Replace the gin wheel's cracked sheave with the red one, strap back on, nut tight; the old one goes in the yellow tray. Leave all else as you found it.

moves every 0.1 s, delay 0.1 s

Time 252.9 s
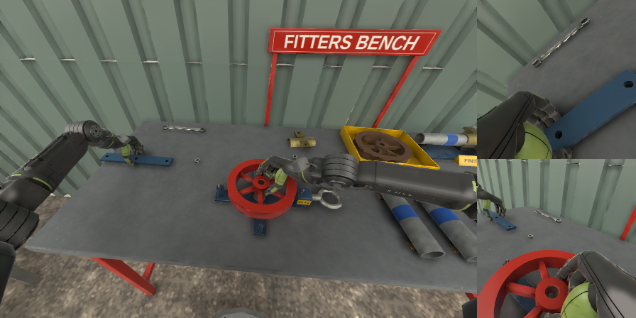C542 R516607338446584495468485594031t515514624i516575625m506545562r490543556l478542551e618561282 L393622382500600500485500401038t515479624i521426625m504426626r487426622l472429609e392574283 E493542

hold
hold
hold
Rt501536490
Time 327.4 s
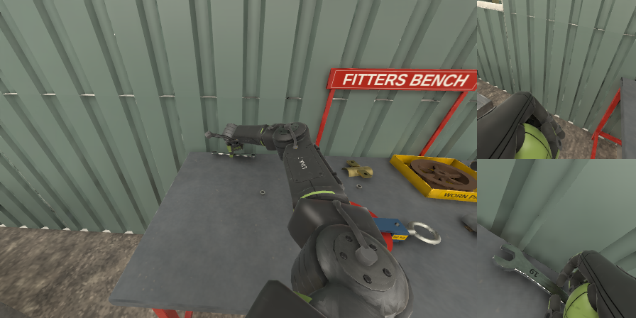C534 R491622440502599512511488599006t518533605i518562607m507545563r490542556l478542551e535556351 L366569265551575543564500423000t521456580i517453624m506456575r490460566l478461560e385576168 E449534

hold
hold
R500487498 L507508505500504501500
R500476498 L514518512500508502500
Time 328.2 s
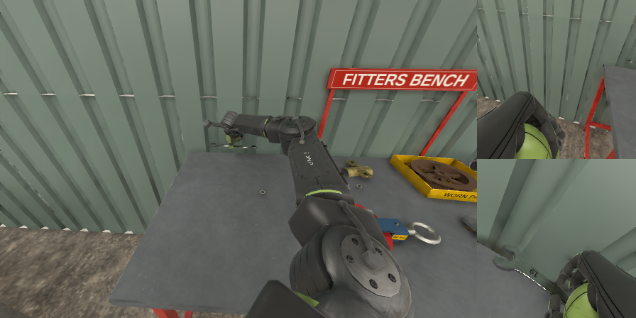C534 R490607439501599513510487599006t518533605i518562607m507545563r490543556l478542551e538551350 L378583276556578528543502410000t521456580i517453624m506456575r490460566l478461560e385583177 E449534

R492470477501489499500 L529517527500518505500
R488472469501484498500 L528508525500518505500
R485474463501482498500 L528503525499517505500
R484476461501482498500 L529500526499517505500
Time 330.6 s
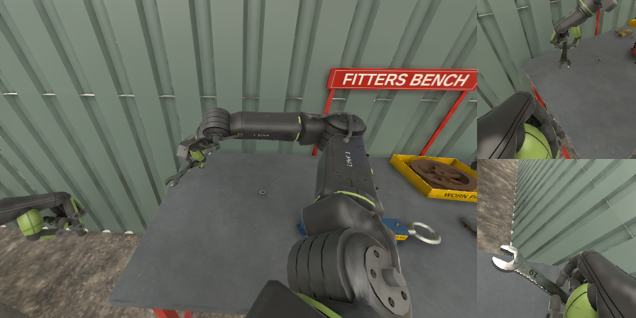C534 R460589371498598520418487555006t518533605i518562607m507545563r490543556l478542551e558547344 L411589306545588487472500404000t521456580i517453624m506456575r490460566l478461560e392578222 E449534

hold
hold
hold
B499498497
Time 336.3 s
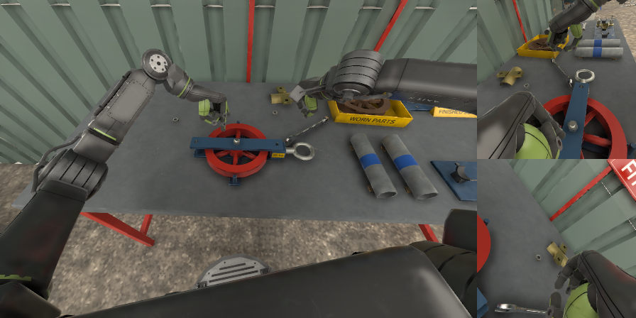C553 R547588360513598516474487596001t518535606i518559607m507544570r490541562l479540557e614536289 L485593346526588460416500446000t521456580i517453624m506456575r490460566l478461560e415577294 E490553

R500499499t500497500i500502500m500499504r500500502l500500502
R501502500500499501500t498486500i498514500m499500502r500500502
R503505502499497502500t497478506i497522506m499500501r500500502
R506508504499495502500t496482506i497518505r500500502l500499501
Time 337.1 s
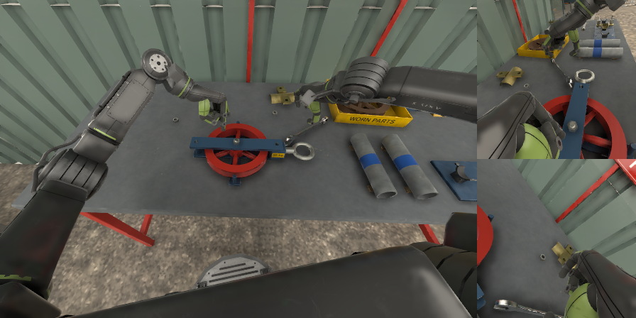C553 R550593363507599515466488593036t515512612i515582613m506543574r490541566l478539560e617540286 L485593346526588460416500446000t521456580i517453624m506456575r490460566l478461560e415577294 E490553

R506509504499495503500
R506509505499495503500
R506510505499495504500
R506510504499494504500
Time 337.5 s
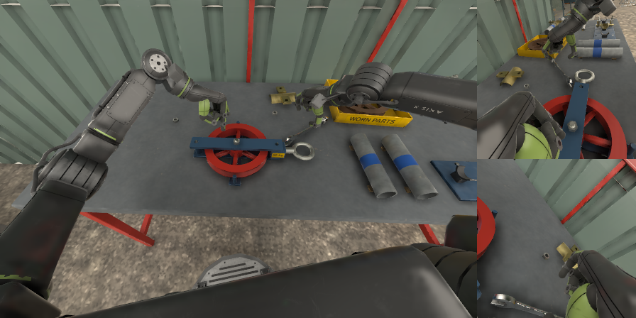C553 R553599365500599513458488590036t515511612i515582613m506543574r490541566l478539560e619543284 L485593346526588460416500446000t521456580i517453624m506456575r490460566l478461560e415577294 E490553

R506509504499494503500
R506509504499495503500
R505510504499495503500
R504510502
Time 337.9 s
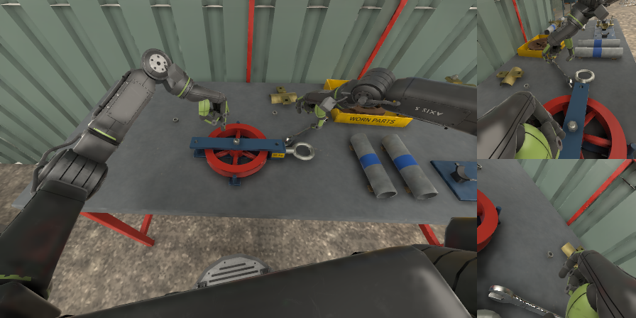C553 R556604367495599511452488587036t515511612i515582613m506543574r490541566l478539560e619545283 L485593346526588460416500446000t521456580i517453624m506456575r490460566l478461560e415577294 E490553

R502510501
R500509499
R499509499
R499506499
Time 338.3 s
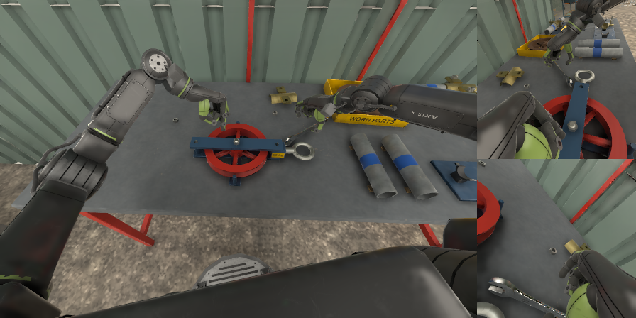C553 R557608368494599511451488586036t515511612i515582613m506543574r490541566l478539560e619546284 L485593346526588460416500446000t521456580i517453624m506456575r490460566l478461560e414577294 E490553

hold
hold
hold
hold
R498505501
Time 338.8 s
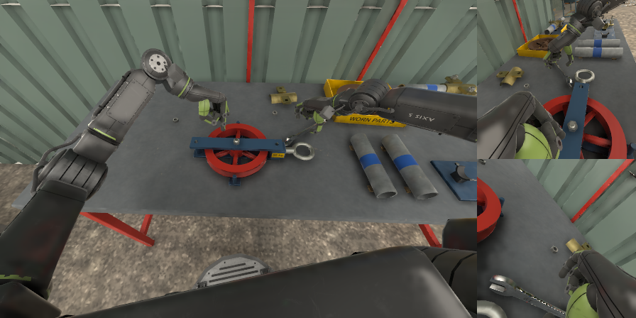C553 R557609368494599511451488586036t515511612i515582613m506543574r490541566l478539560e619546284 L485593346526588460416500446000t521456580i517453624m506456575r490460566l478461560e414577294 E490553

R497512503
R496515503
R495514503e495499508
R496510504
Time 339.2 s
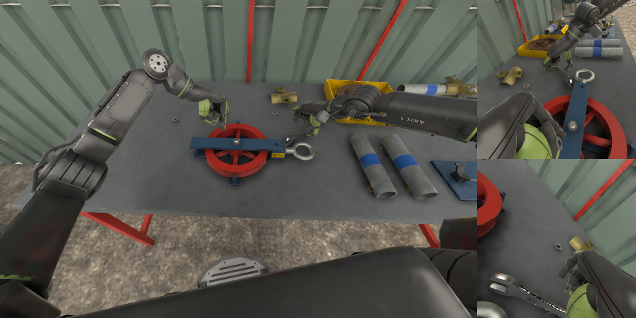C553 R556615369494599510451488586036t515511612i515582613m506543574r490541566l478539560e618547286 L485593346526588460416500446000t521456580i517453624m506456575r490460566l478461560e415577294 E490553

R495505505
R494502505
R494500506
R494499506
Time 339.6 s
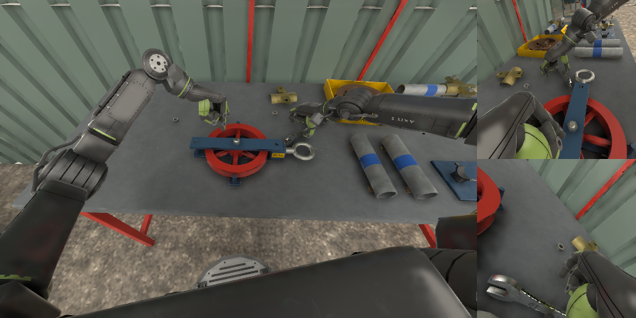C553 R553617372494599511451488586036t515511612i515582613m506543574r490541566l478539560e615546291 L485593346526588460416500446000t521456580i517453624m506456575r490460566l478461560e415577294 E490553

R495498505
R497493502
R499489499
R501485496
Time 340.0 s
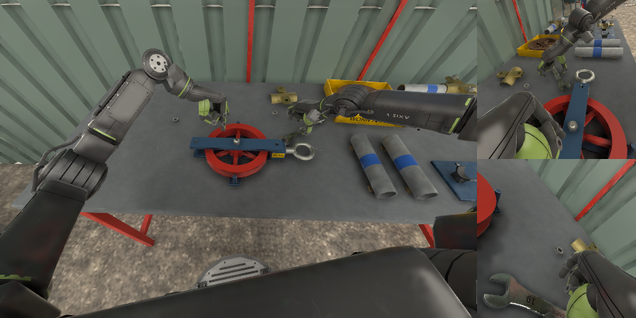C553 R552615374494599511451488586036t515511612i515582613m506543574r490541566l478539560e614546292 L485593346526588460416500446000t521456580i517453624m506456575r490460566l478461560e415577294 E490553

R502483494
R502482494
R502484495
R501490496
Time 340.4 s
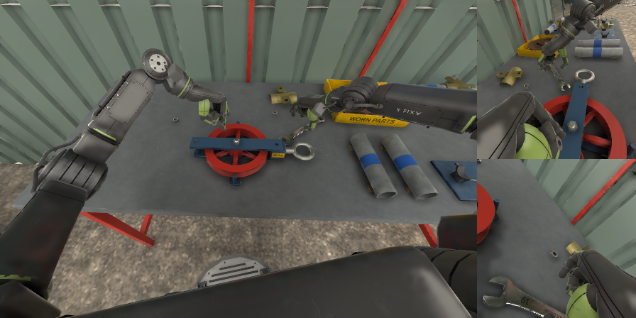C553 R554609372494599511451488586036t515511612i515582613m506543574r490541566l478539560e616545289 L485593346526588460416500446000t521456580i517453624m506456575r490460566l478461560e414577294 E490553

R500495498
hold
hold
R501503500t501506495i501494494
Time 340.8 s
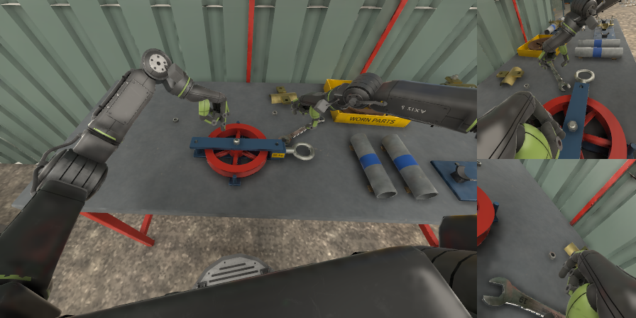C553 R554608372494599511451488586036t515511612i515582613m506543574r490541566l478539560e616544288 L485593346526588460416500446000t521456580i517453624m506456575r490460566l478461560e415577294 E490553

R504508500t502513494i502489494
R506513501t501509497i500497499
R507514502500499501500t500505498i500496498m500500499r500500499l501500499
R505513501t500501499i500496499m501500500r500499500l501500500
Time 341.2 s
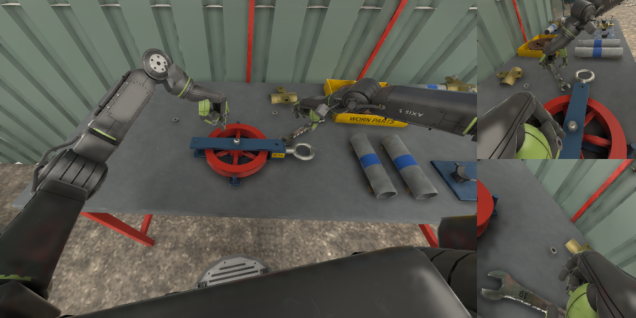C553 R556613373494599511450488586022t516522607i516575609m506543574r490541566l479539560e616546289 L485593346526588460416500446000t521456580i517453624m506456575r490460566l478461560e415577294 E490553

R504512501i500498498
R502510500t501501500i500498500r500500501
R501509499i500499500
R500508499t500506499i501492498m500500498r500501498l500500498e497499504
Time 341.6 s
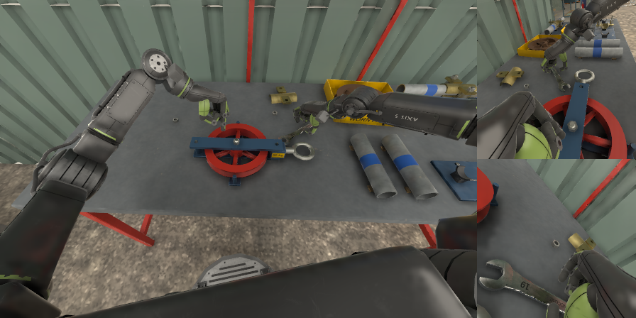C553 R558618373493599510450488586019t517523607i517571608m507543574r490540566l479539560e616548289 L485593346526588460416500446000t521456580i517453624m506456575r490460566l478461560e414577294 E490553

R499508499t500500499i500499500m499500500r500500499l499500500
R498506499t500504499i500496499m500500499r500500499l500500499
R499506499t500498501i499503501m500500501r500500501l500500501
R500505499
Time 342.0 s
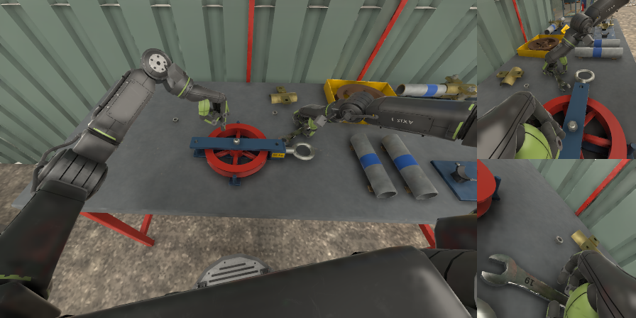C553 R558621373493599510450488586014t517526606i517567607m506543574r490540565l478539559e615547290 L485593346526588460416500446000t521456580i517453624m506456575r490460566l478461560e415577294 E490553

R500504499
R500503498
R500504498
hold
Rt501498501
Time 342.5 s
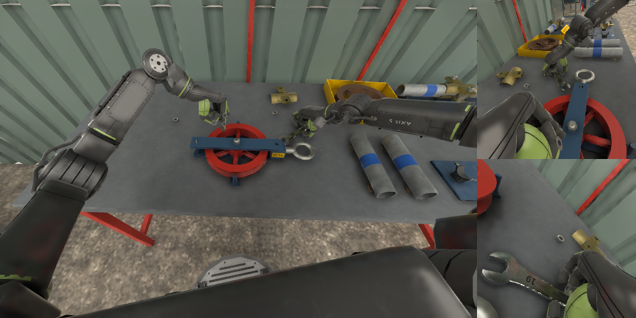C553 R558622374493599511450487586016t517525605i517570608m506543574r490540566l479539560e615548291 L485593347526588460416500446000t521456580i517453624m506456575r490460566l478461560e415577294 E490553

Rt501497502
hold
Rt501503502i501494500
R500506498t501506502i500498500
R500508498t501506499i501493497m500500498r500500498l500500499
R500508499t502513496i502489494m500500497r500500497l501500497
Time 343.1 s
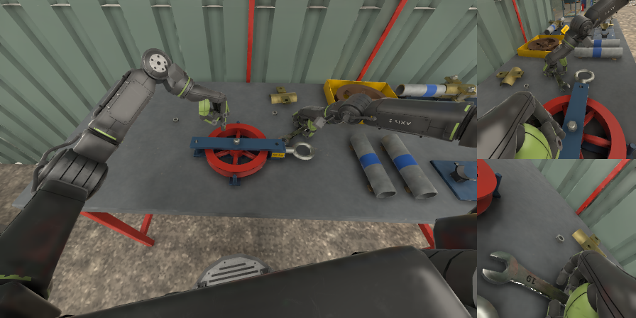C553 R558623374494599511450488586011t516528605i517566607m506543574r490540566l478539559e615548292 L485593347526588460416500446000t521456580i517453624m506456575r490460566l478461560e415577295 E490553

Rt502516494i503485492m500500497
R499507500t502515495i502488495m500500497r500500497l501501497
Rt502516495i502487495m500500497r500500497l501501497
Rm500500497
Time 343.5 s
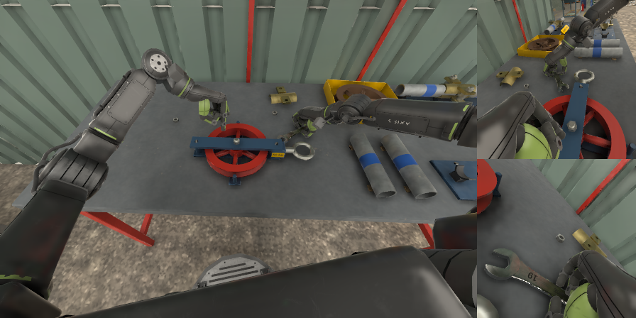C553 R558623374494599511450488586006t517531604i518562605m507543570r490540562l479539556e615548292 L485593347526588460416500446000t521456580i517453624m506456575r490460566l478461560e415577295 E490553

Rm500500497r500500497l500500498
Rt502514494i503486493m500500497l500500498
hold
Rm500500497r500501498l500501498
hold
